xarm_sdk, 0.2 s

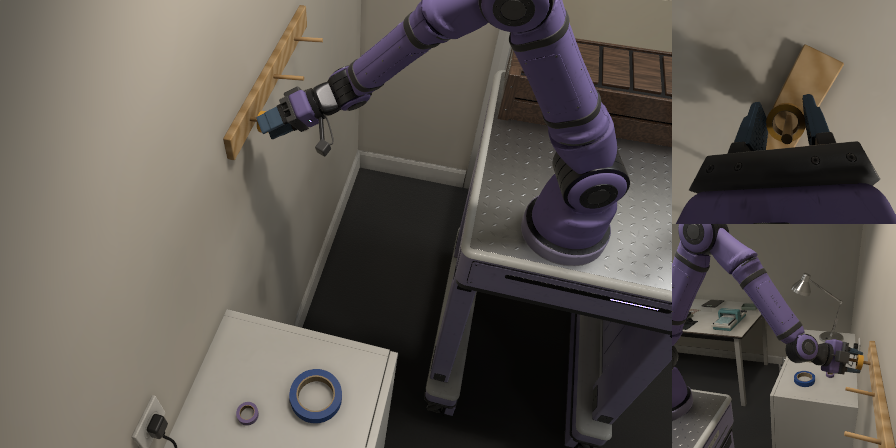R 307 -737 1186, 43 -82 -38, 59 -7 80, 44. Camera 1195 -327 2064, -60 -18 -78, -27 96 -1
arm.set_servo_cartesian([307.5, -736.9, 1186.0, 115.3, 27.2, 39.6])
arm.set_gripper_position(402)

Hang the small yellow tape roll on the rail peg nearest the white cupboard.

arm.set_servo_cartesian([307.3, -749.0, 1181.5, 115.2, 27.2, 39.5])
arm.set_gripper_position(307)
